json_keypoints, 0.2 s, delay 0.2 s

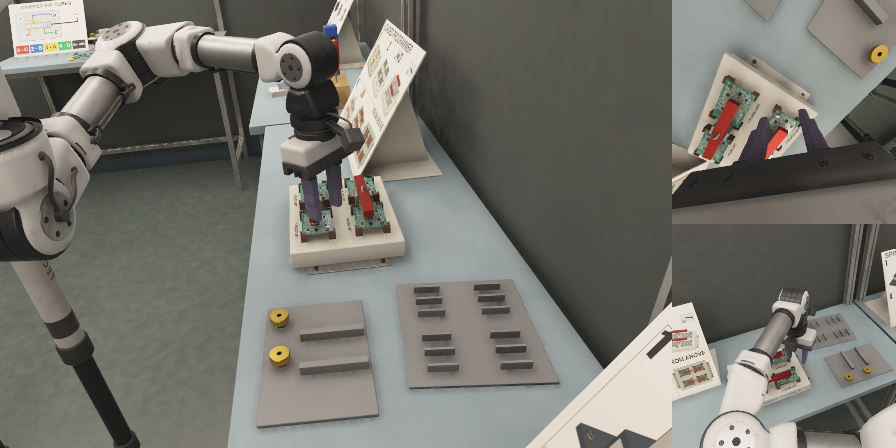R 620 132 106, 2 1 -100, -67 -74 -2, 40. Base. Camera 625 -538 474, 1 86 -52, 99 -6 -8
{"arm": {"points": [617.7, 130.5, 225.8, 639.8, 153.9, 106.4, 599.2, 109.2, 105.4]}, "base": [0.0, 0.0, 0.000]}

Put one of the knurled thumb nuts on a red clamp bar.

{"arm": {"points": [573.2, 45.0, 225.8, 575.2, 74.8, 105.7, 573.0, 14.4, 105.9]}, "base": [-0.2, 0.1, 0.000]}
